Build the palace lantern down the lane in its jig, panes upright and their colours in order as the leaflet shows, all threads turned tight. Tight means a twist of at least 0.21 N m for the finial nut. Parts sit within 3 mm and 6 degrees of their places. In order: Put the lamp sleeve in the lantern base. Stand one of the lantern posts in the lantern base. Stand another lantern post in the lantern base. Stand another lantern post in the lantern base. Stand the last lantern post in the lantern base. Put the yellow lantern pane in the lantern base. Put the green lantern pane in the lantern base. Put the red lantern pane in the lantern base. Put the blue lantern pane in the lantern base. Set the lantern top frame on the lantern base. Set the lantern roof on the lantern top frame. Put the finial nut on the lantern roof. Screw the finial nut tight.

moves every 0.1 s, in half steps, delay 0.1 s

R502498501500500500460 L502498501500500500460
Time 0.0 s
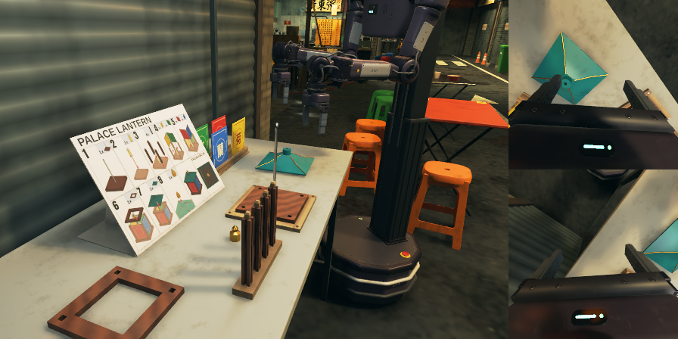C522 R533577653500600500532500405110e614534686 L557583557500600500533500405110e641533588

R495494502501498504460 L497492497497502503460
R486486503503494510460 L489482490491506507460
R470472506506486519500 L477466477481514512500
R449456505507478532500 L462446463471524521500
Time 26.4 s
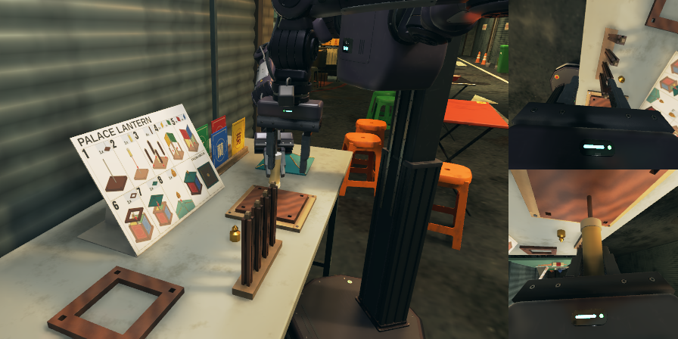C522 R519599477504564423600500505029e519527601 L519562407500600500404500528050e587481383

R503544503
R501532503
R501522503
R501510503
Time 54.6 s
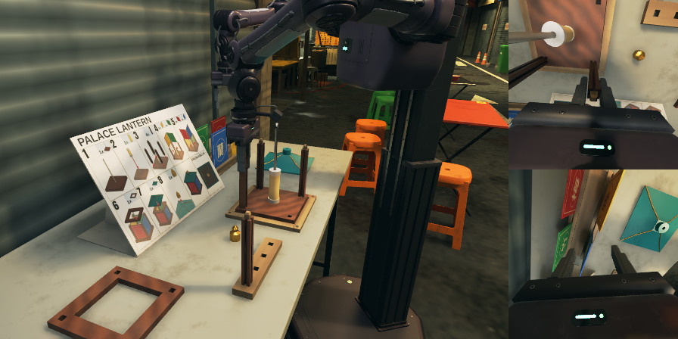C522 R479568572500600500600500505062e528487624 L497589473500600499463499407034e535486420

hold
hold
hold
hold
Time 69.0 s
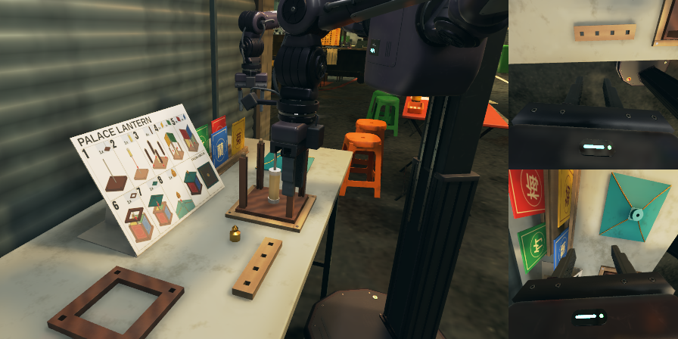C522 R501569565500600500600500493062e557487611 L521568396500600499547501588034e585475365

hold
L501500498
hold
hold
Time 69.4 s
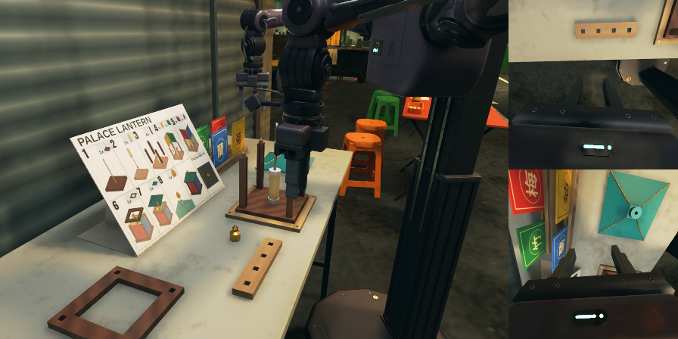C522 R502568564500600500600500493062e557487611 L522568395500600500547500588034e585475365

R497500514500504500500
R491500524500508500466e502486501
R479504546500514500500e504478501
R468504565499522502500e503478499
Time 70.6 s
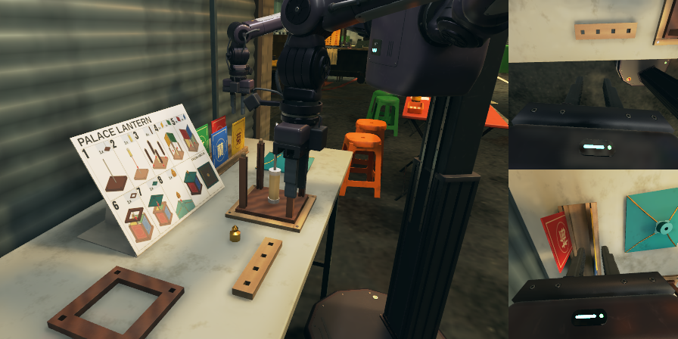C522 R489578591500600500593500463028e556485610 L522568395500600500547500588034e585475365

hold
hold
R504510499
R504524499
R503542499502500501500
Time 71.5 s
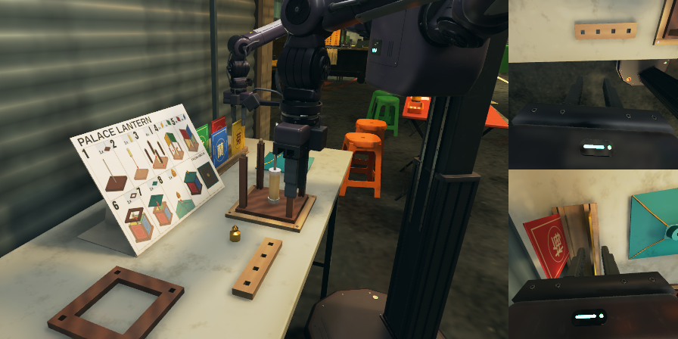C522 R489591590500600501593500463028e553489609 L521568395500600500547500588034e585475365

R503502499
hold
R503498499499500502472
R502498501
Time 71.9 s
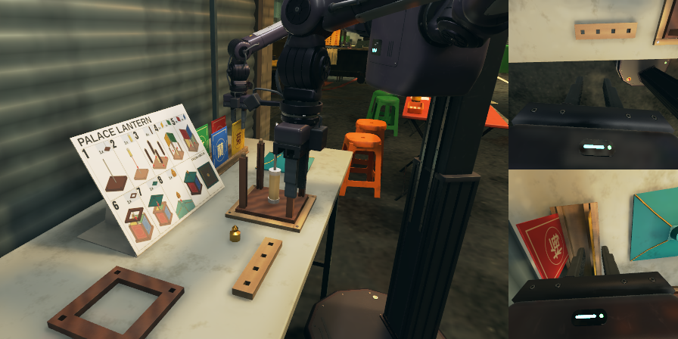C522 R489592590500600501593501463028e554489609 L522568395500600500547500588034e585475365

hold
hold
hold
hold
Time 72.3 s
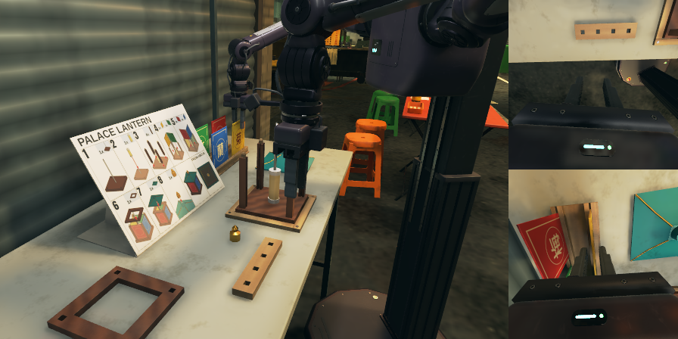C522 R489592591499600501593501463005e554489609 L522568395500600500547500588034e585475365

hold
hold
R504480499
R503460497
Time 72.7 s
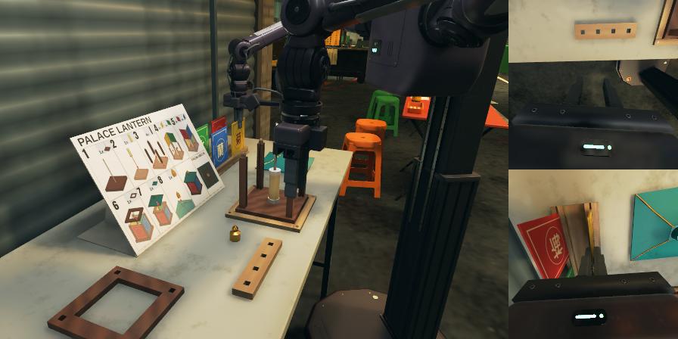C522 R489590591499600501593501463002e555489609 L521568395500600500547500588034e585475365

R504436484501494498500e499474497
R505418468501486498500
R503414439500478500500
R503422414500470500500
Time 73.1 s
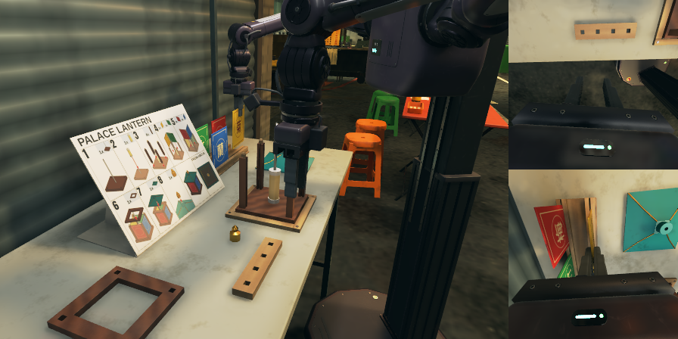C522 R489574583499600500596501473002e556484610 L522568395500600500547500588034e585475365

R503428397500464500500e465458468
R504434393501462498500e459450460
R505436391501462498500e457448453
R508440390498462499500e460442445
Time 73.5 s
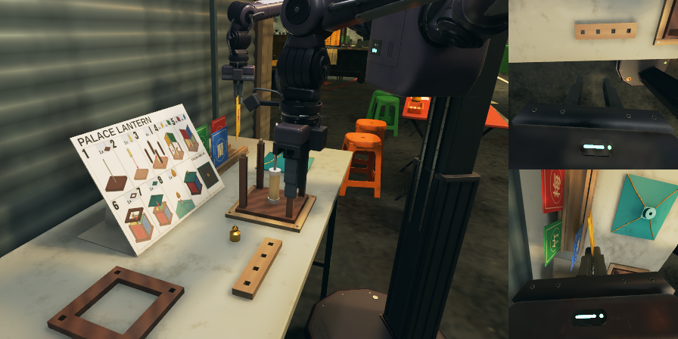C522 R490559560500600501600500501002e548473602 L521568395500600500547500588034e585475365

R510442389498462499500e463436438
R512442390500462500500e465440432
R514442390500462500500e473440428
R520442392498462499500e478446426
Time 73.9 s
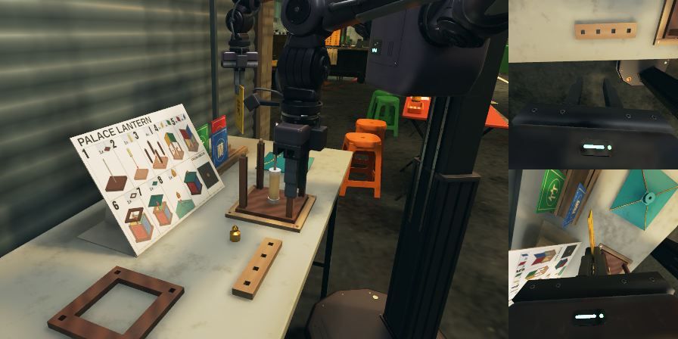C522 R492547535500600501595500530002e541459588 L522568395500600500547500588034e585475365

R522440393498462499500e485442422
R525442394500462500500e491444420
R529442396500462500500e492456421
R532442394498462499500e497462420
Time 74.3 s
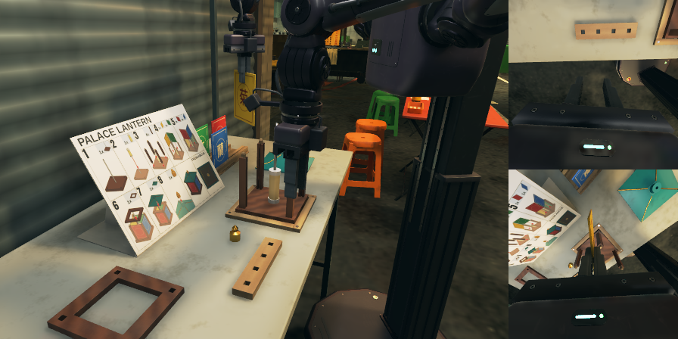C522 R497534510500600501582500557002e540447571 L522568395500600500547500588034e585475365

R534444395498462499500e510454414
R537446398500462500500e515456412
R539458397500462500500e510472412
R540476395498462499500e505486415
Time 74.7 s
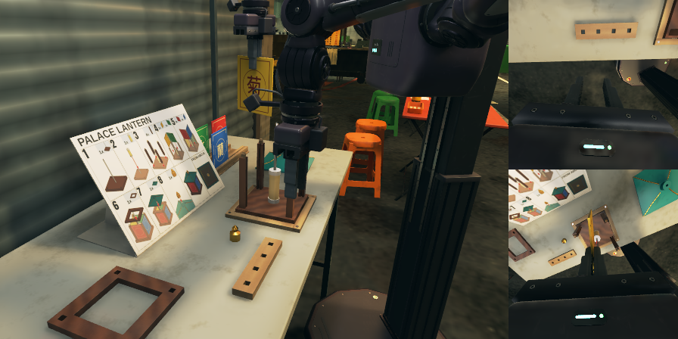C522 R505523486500600501562499579002e542438552 L522568395500600500547500588034e585475365

R536506407498464499500
R530538424498470499500
R520570450500478500500
R513586471499484502500
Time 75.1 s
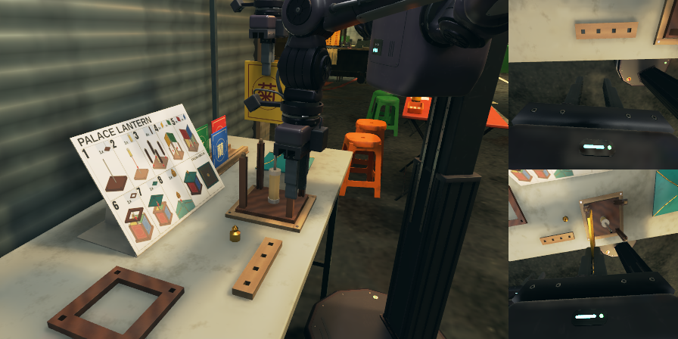C522 R511530468500600501541499591002e540441537 L522568395500600500547500588034e585475365

R509574488497490501500
R504546499
R503520503500498500500
hold
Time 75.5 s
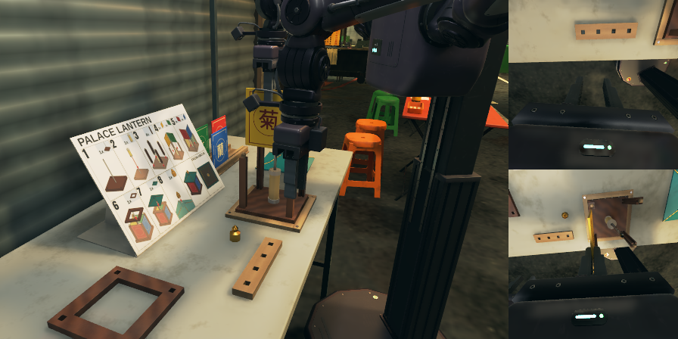C522 R512542466500600501537499593002e536447535 L521568395500600500547500588034e585475365

R503500503
hold
hold
hold
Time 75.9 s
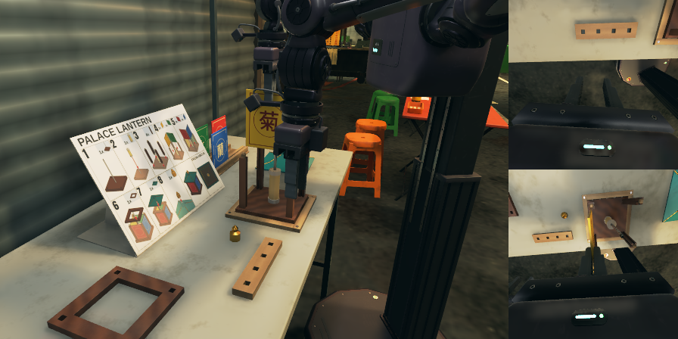C522 R512542466500600501537499593002e536447535 L522568395500600500547500588034e585475365

R502498505
R502498507
hold
R502498505
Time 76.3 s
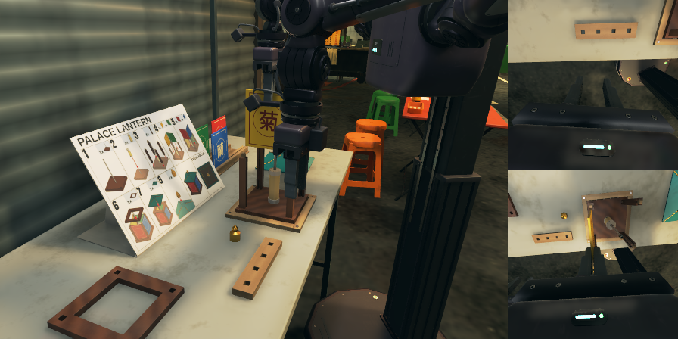C522 R512542467500600501537499593002e536447535 L522568395500600500547500588034e585475365

hold
hold
R504514501
R504528501497500501500
R503532503
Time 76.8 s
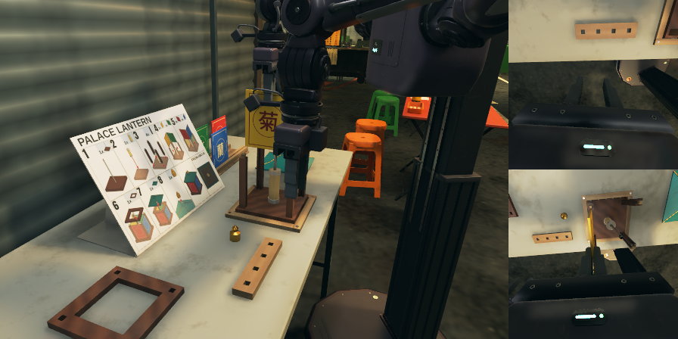C522 R512545467500600501537499593002e535449535 L522568395500600500547500588034e585475365

R503526503
R503516503
hold
hold
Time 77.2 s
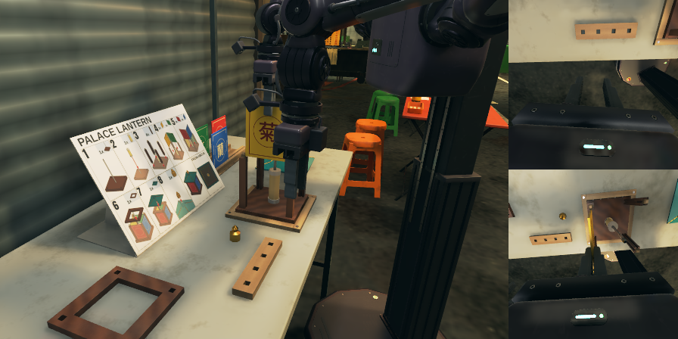C522 R512550467499600500537500593002e533451535 L522568395500600500547500588034e585475365

hold
hold
R501502503
R501508503
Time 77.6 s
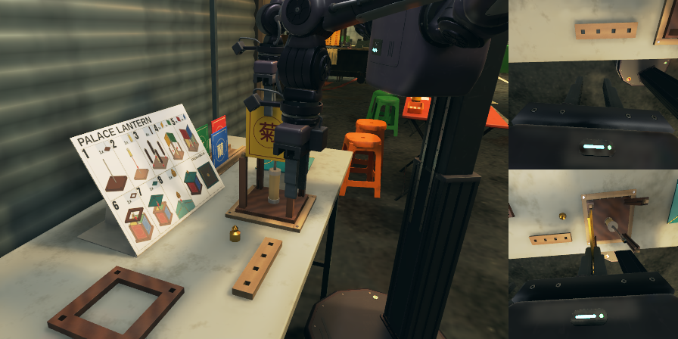C522 R512550467499600500537500593002e533451535 L522568395500600500547500588034e585475365

R501510503
R501508503
R504504501
hold
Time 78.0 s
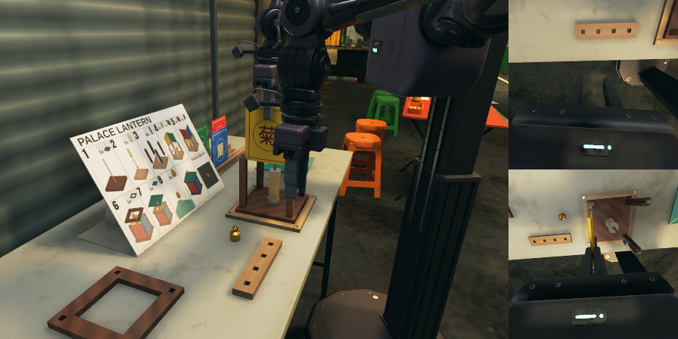C522 R512552467499600500537500593002e532452535 L522568395500600500547500588034e585475365

R503498503
hold
R501500503
R501516503
R503534503
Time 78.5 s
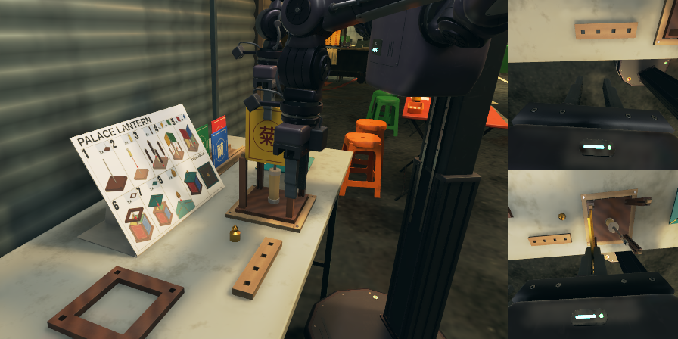C522 R512554467499600500537500593002e532453534 L522568395500600500547500588034e585475365

R503550503
R501562503
R501566503
R502566501
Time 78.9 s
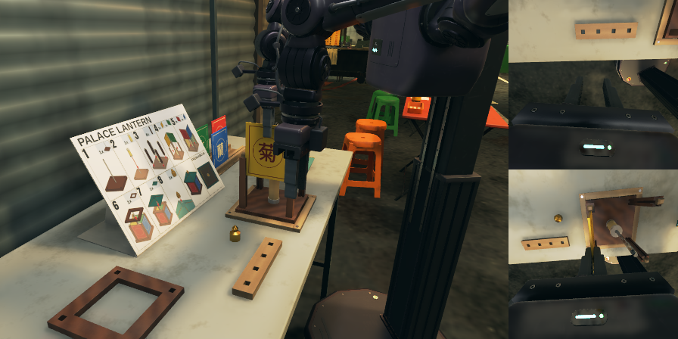C522 R512567467500600500537500593002e528461532 L522568395500600500547500588034e585475365

R503566503
R503564503
R503560503
R504552501e495534477
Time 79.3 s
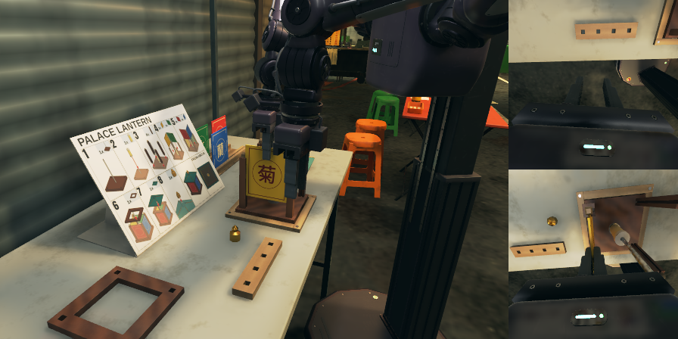C522 R512582467500600500537500593002e526470529 L522568395500600500547500588034e585475365

R501538503
R501524503
R501510503
hold
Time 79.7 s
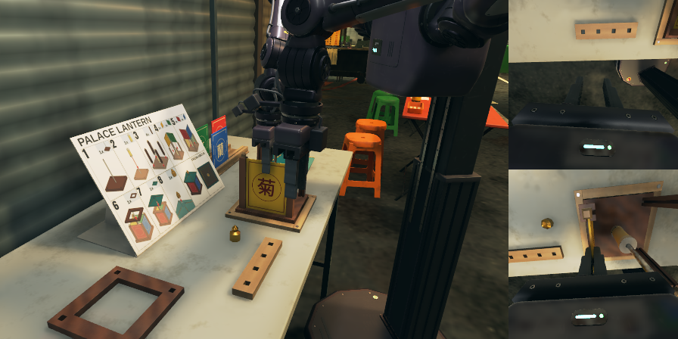C522 R512588467500600500537500593002e525473527 L522568395500600500547500588034e585475365

hold
hold
R503502503500500500524
hold
hold
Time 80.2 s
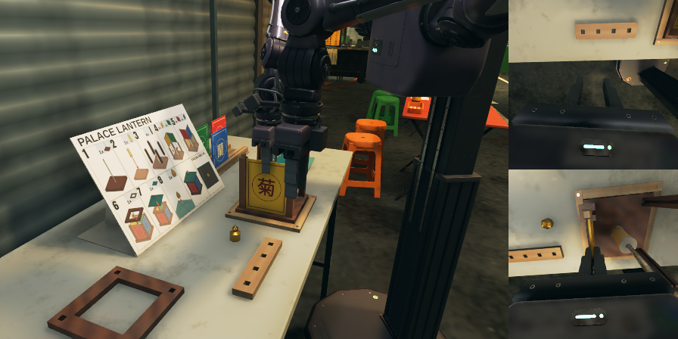C522 R512588467500600500537500593006e525473527 L522568395500600500547500588034e585475365

hold
hold
hold
hold
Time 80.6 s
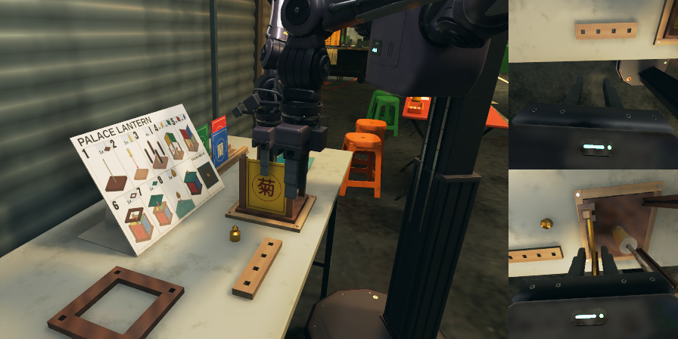C522 R512588467500600500537500593026e525474527 L522568395500600500547500588034e585475365

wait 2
R502498501
hold
R502498501
hold
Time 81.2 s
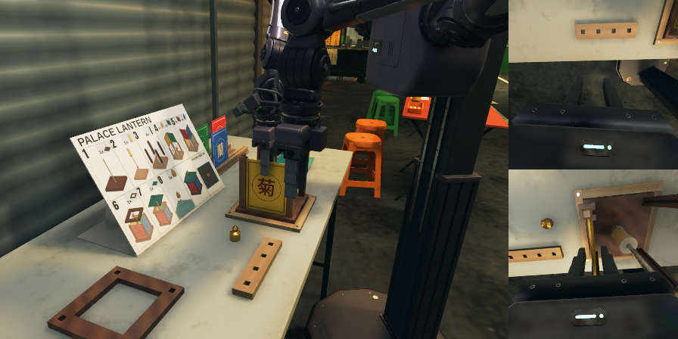C522 R512588467500600500537500593026e525474527 L522568395500600500547500588034e585475365

hold
R503482503
R503464503
R501440504500502500500
R496424511500506500503
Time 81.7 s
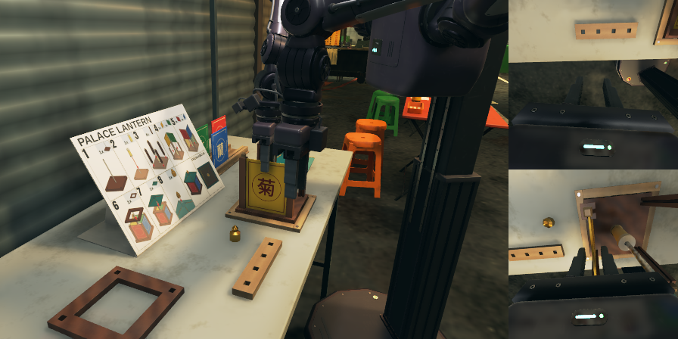C522 R512583467499600500537500593026e526469529 L522568395500600500547500588034e585475365

R483432534500518500500
R468452559500528500500e503472552
R453470583500536500500e500482564
R443482599501544498503e497496573
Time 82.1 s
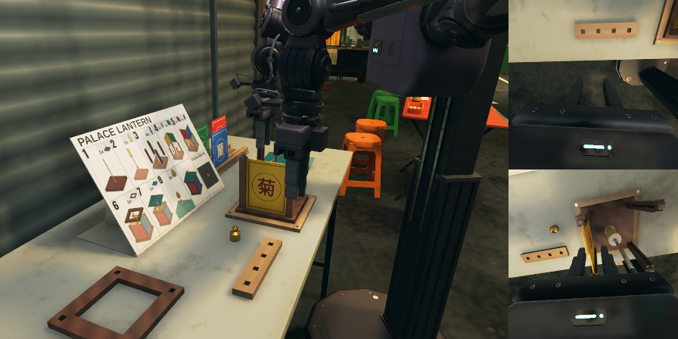C522 R506570476499600500551501586029e527462542 L522568395500600500547500588034e585475365

R442492602501548498500e497506573
R441498604500548500500e501506568
R444498603500546500500e502514565
R442498602500546500500e502528566
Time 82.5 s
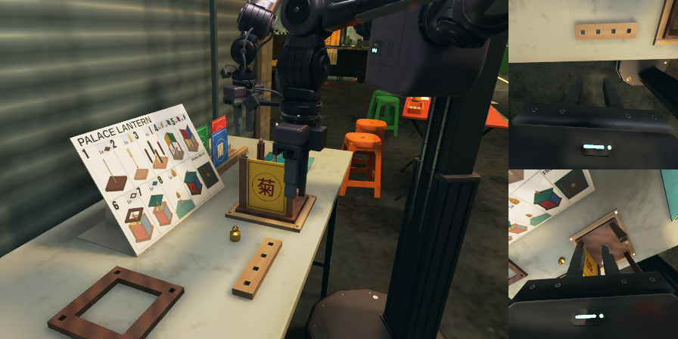C522 R493568499500600500579500562029e527463559 L521568395500600500547500588034e585475365

R441498604500548500500e504530561
R441498604500548500500e504534554
R441500604502548501500e503532544
R441500604502546501500
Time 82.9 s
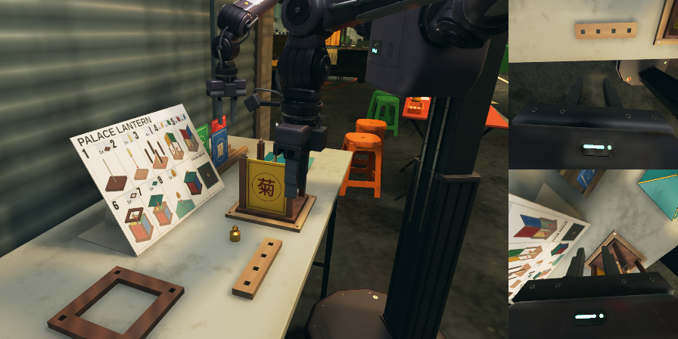C522 R479568521500600499596500529029e528470572 L522568395500600500547500588034e585475365

R442498602500546500500
R442500602500548500500
R442506602502548501500
R443512600501546503500
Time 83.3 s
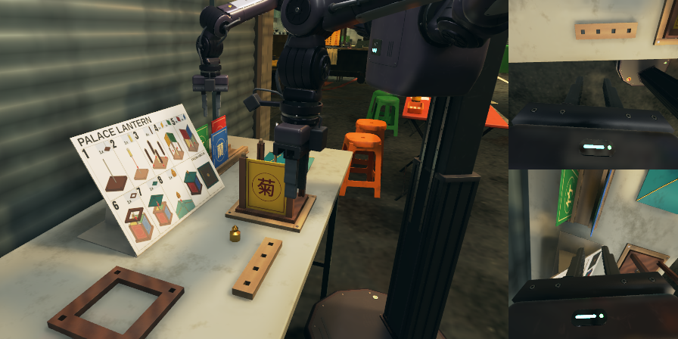C522 R465568544500600500600500492029e529475576 L522568395500600500547500588034e585475365

R452524585499540502500
R464534566500530500500
R480536537502518501500
R495532515501508503500
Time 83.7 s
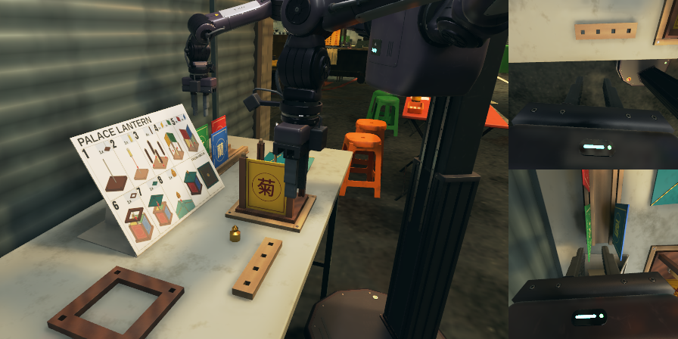C522 R455575561501600500594499465029e526482573 L522568395500600500547500588034e585475365

R501518503
hold
R504498499500500500500
hold
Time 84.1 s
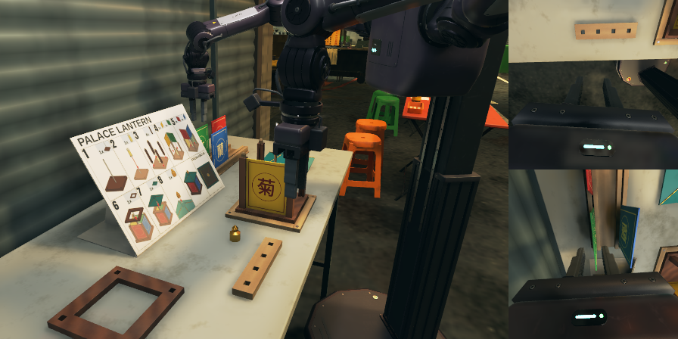C522 R454578562500600500593500463029e526484573 L522568395500600500547500588034e585475365

hold
R504500501
hold
hold
R506498500
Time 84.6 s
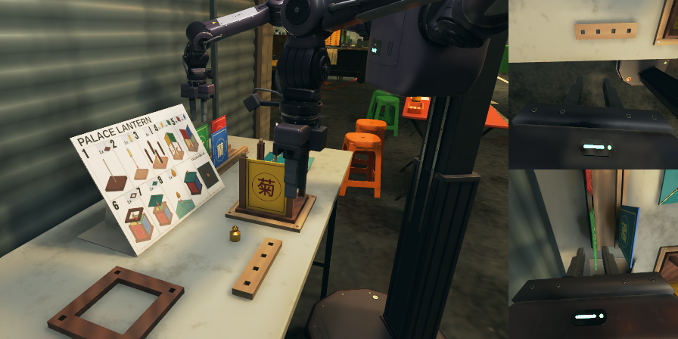C522 R454578562500600500593500463029e526484573 L522568395500600500547500588034e585475365

hold
hold
hold
R504512499
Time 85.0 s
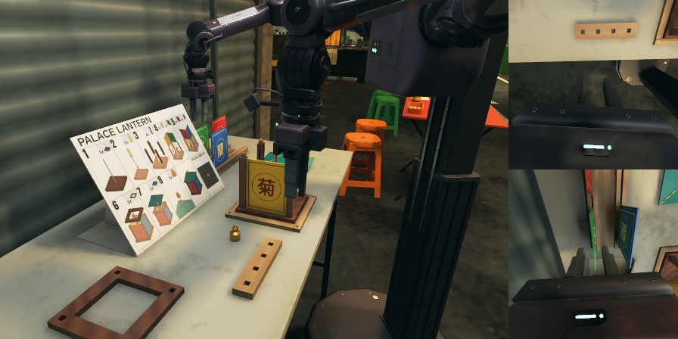C522 R454578562500600500593500463029e526484573 L522568395500600500547500588034e585475365

R504528499
R504544501
R504554501
R504546501e493546483
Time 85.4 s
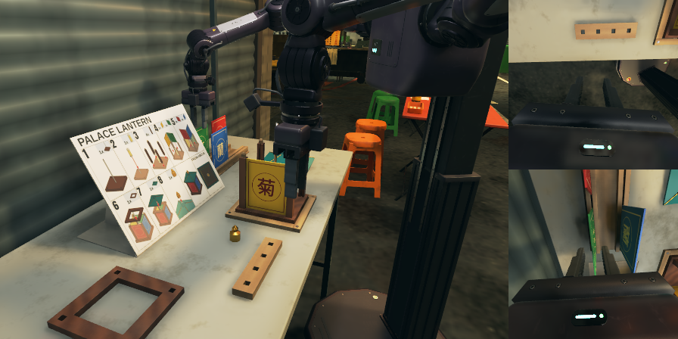C522 R455588562500600500593500463029e525489572 L522568395500600500547500588034e585475365

R502530501
R504514501
hold
hold
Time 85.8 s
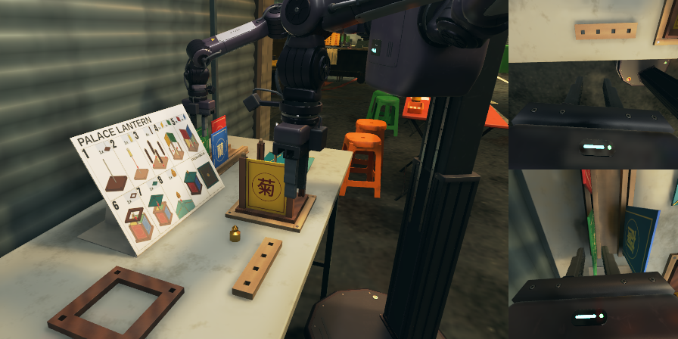C522 R454592562500600500593500463029e525494571 L522568395500600500547500588034e585475365

R504498501502500501471
R504500501
hold
hold
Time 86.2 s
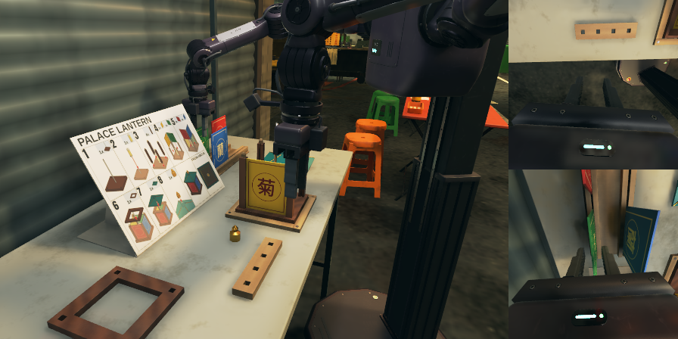C522 R454592562500600501593501463028e524494571 L522568395500600500547500588034e585475365

hold
hold
hold
hold
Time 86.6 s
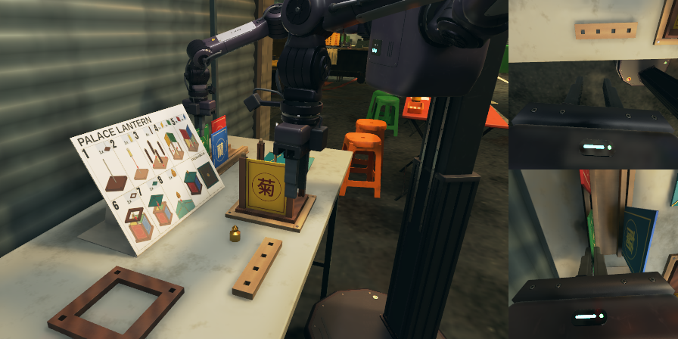C522 R455592562500600500593500463002e524494570 L522568395500600500547500588034e585475365

hold
hold
R501480503
R502460501
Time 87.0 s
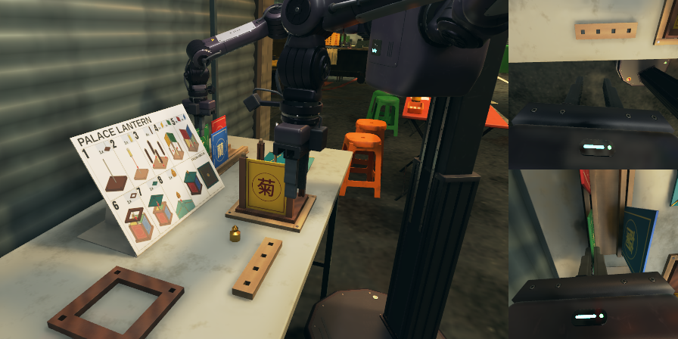C522 R455591562501600500593499463002e524493571 L522568395500600500547500588034e585475365

R502428501
R506400496
R518386485
R531386473e516436514
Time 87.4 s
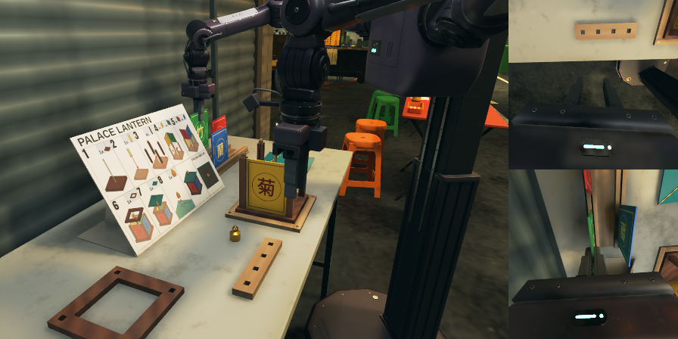C522 R456571560499600501593501463002e527482576 L521568395500600500547500588034e585475365

R543394456e521430512
R557406442e523428506
R567426431e524438504
R575444423e523448502
